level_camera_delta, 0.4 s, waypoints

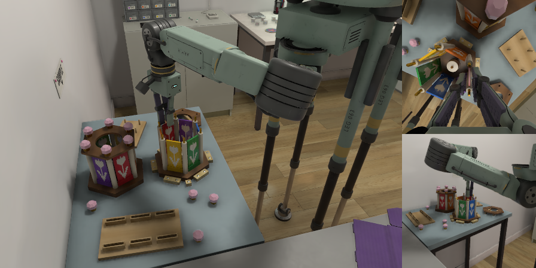R -102 478 738, 0 100 -1, -70 0 72, 13. Base. Camera 617, 0 59 81, 100 1 0

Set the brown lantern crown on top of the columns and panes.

R500460560501500500533 B500500500
